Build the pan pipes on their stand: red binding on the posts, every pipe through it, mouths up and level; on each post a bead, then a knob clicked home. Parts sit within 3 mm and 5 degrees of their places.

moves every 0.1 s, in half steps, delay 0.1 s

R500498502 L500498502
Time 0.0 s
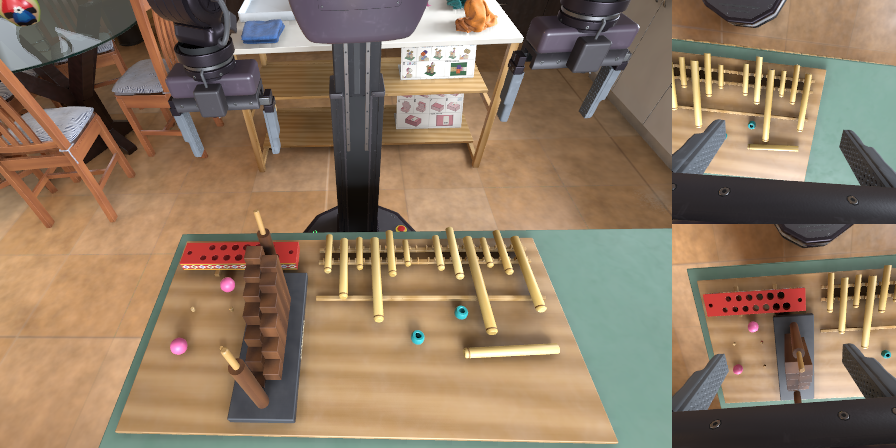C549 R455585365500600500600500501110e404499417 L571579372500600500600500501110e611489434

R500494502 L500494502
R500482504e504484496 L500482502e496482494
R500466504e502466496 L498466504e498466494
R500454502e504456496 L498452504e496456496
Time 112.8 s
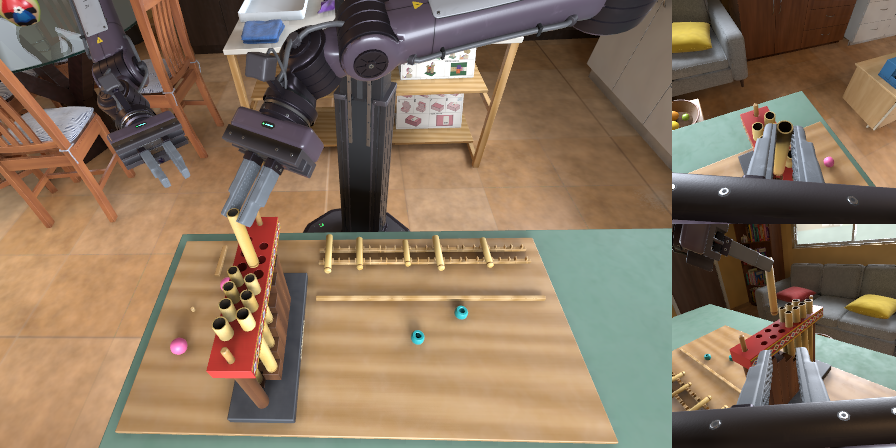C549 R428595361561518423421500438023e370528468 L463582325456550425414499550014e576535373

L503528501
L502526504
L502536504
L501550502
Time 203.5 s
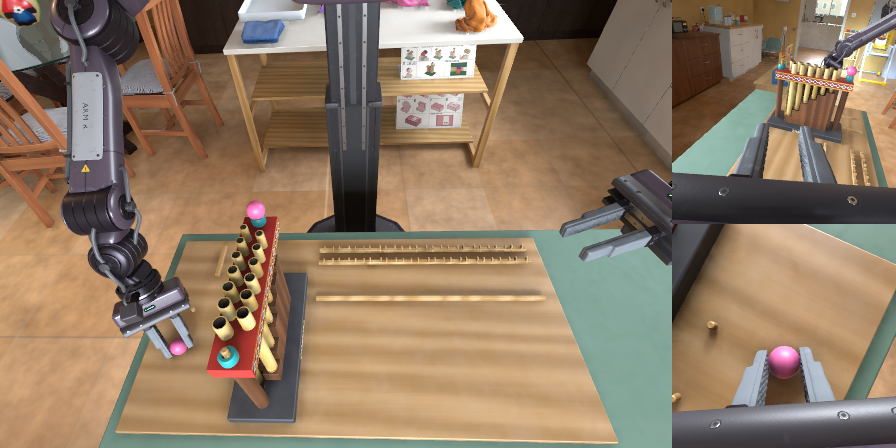C549 R415662318520591464413499450028e402550403 L567592323404518477476500597028e617539412

hold
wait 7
R498484504
R498464502
R500426500500502500500
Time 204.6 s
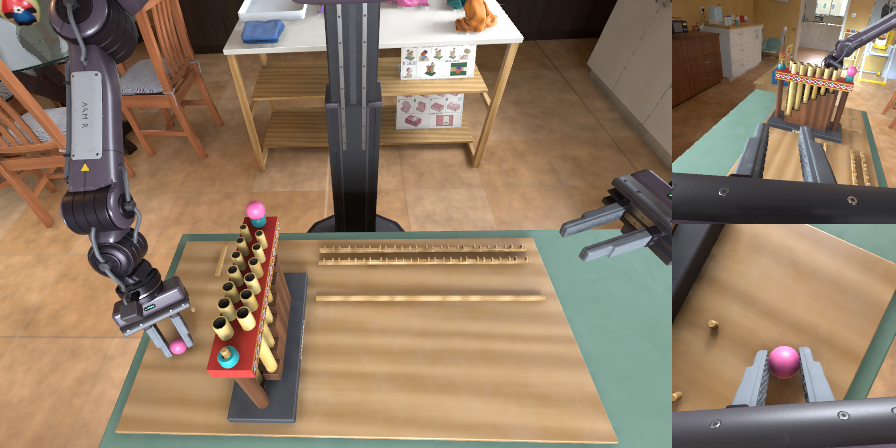C549 R415660319520591464413499450028e399548404 L567592323404518477476500597028e617539412

R508392498
R518374493502504500500
R529370488502508500500
R543372480502512500500
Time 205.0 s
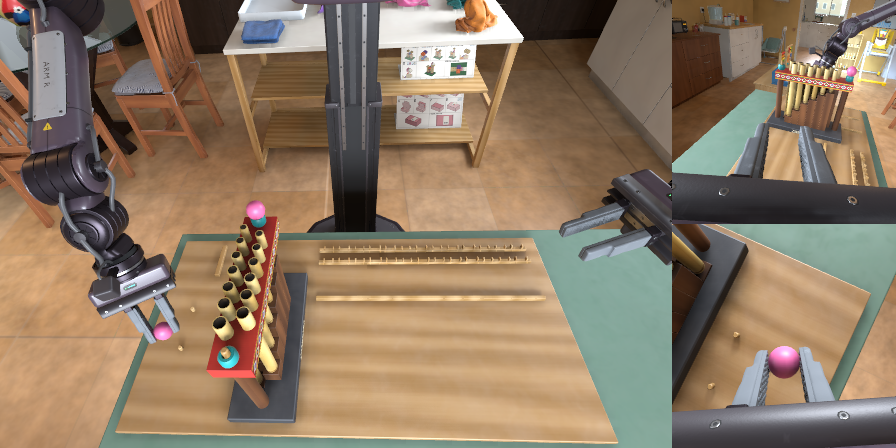C549 R418636317519591463412499453028e389536407 L567592323404518477476500597028e617539412

R552378471502514500500
R564386464500514500500
R576392460500516500500
R586404455500518500500
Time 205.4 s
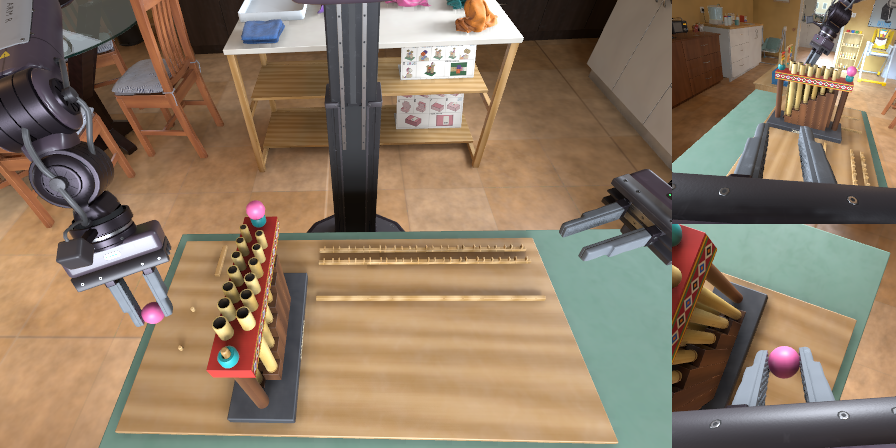C549 R431611310515591462407499463028e392528401 L567592323404518477476500597028e617539412

R591416451500518500500
R597436446500522500500
R597458446500524500500
R570492464498518500500
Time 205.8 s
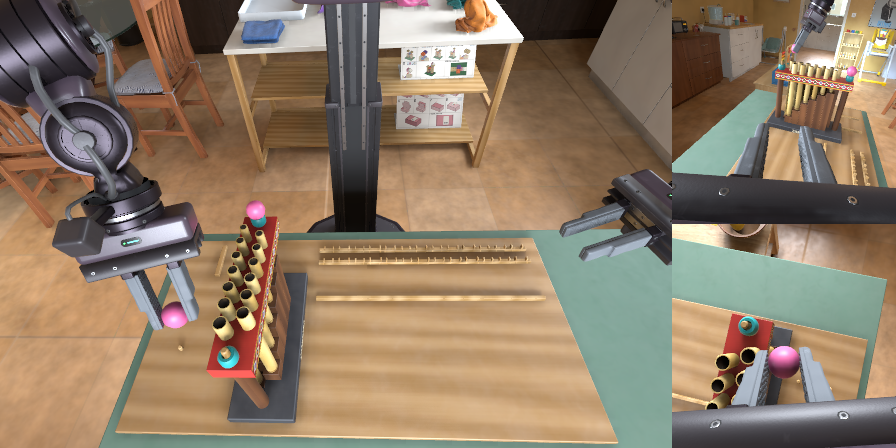C549 R451594298509591460403500478028e410524387 L567592323404518477476500597028e617539412

R537518482498510500500
R510528495
R498522502
R494512506
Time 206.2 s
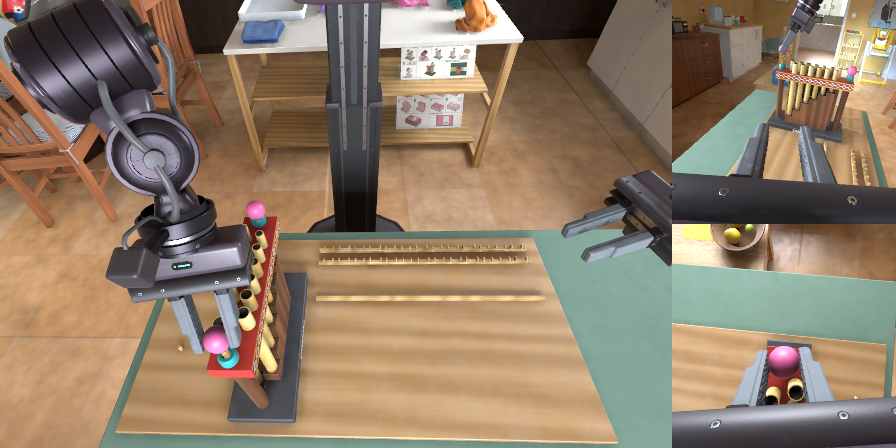C549 R459598293506591459401499484028e415526385 L567592323404518477476500597028e617539413

R496504504
hold
hold
R500502504
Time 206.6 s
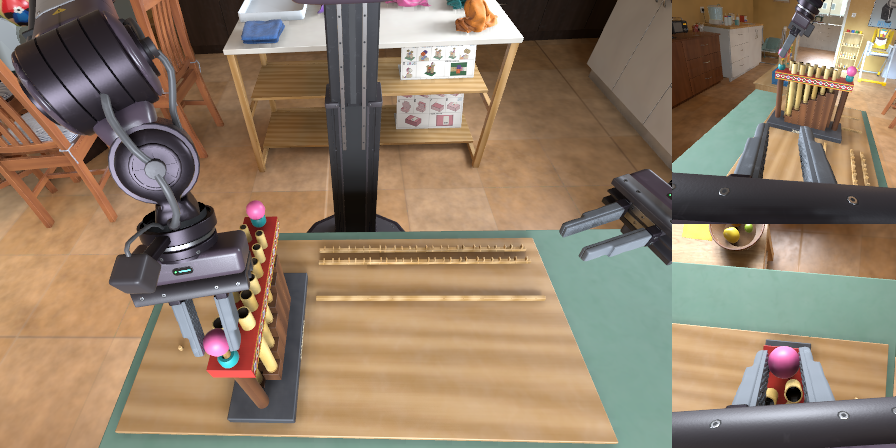C549 R459599293506591459401499484028e415526385 L567592323404518477476500597028e617539412

R500506504498500500500
R498512504
R496514504
R496512504
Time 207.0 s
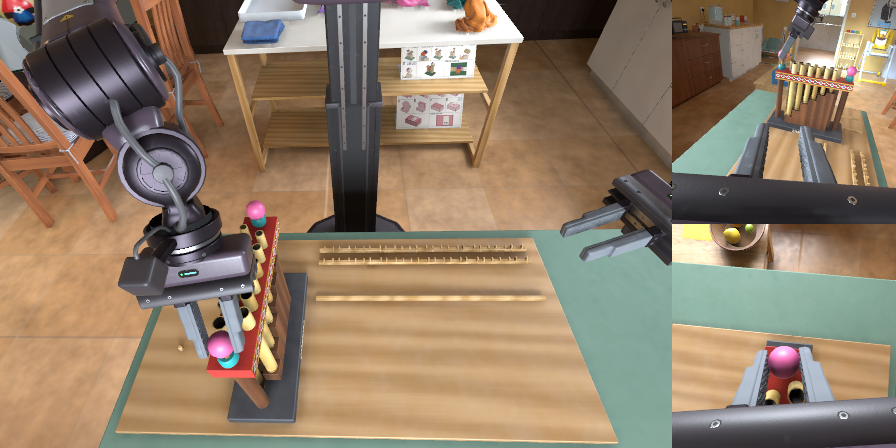C549 R459601293506591459401499484028e415528385 L567592323404518477476500597028e617539412

R498508504
R498508504
hold
hold
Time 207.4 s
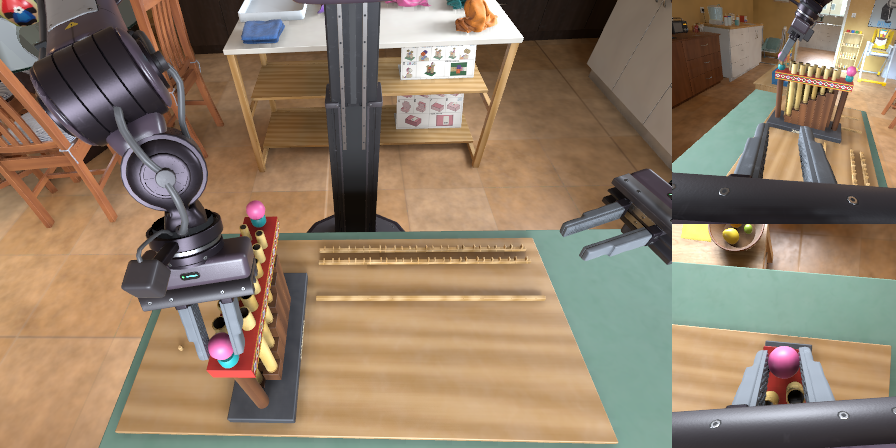C549 R459602293506590458401499485028e415528385 L567592323404518477476500597028e617539412

R498498504
R498488504
R500480502
R498480504
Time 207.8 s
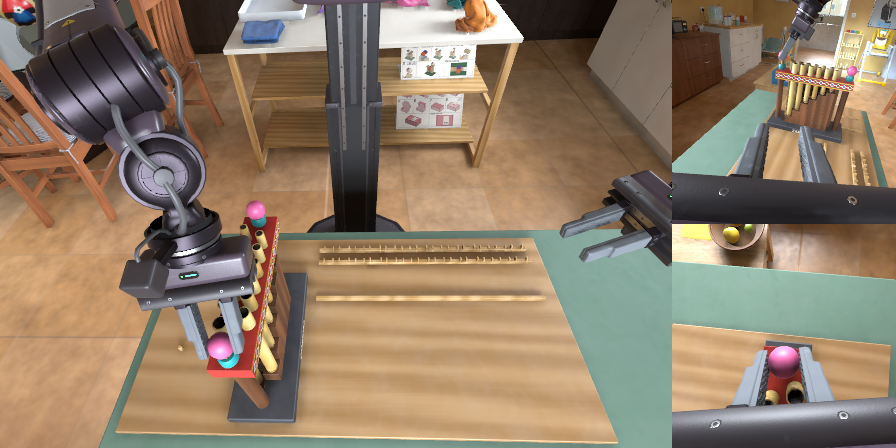C549 R459601293506591459401499484028e415528385 L567592322404518477476500597028e617539412

R498486506
hold
hold
hold
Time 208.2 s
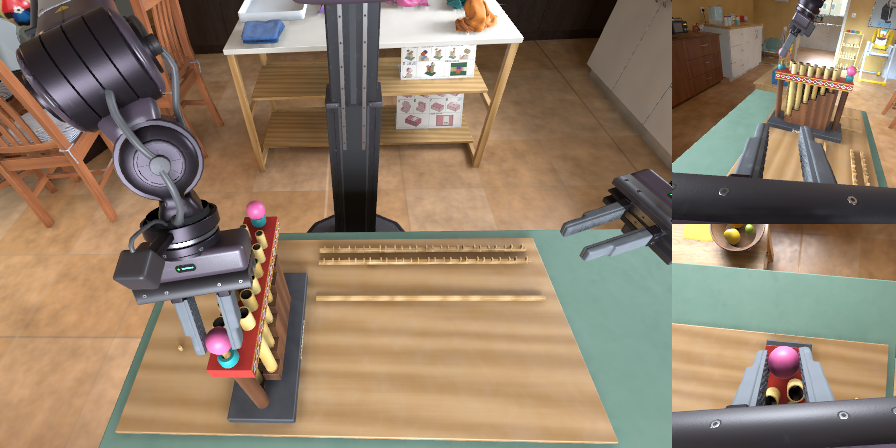C549 R459598294506591459401499484028e415526385 L567592323404518477476500597028e617539412

hold
hold
R496498504
hold
hold
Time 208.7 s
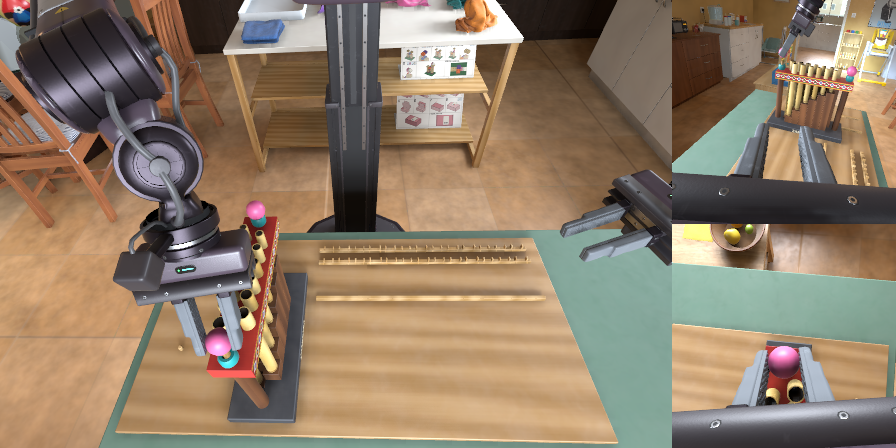C549 R459599293506591458401499484028e415526385 L567592323404518477476500597028e617539412

hold
R498504502
R496510502
R496514504498500500500
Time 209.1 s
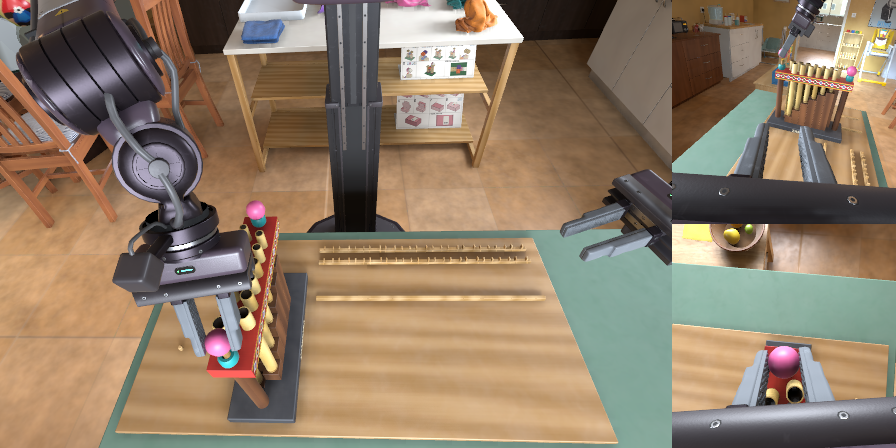C549 R459600293506591459401499484028e415527385 L567592323404518477476500597028e617539412

R496516504
R498512504
R498508504
hold
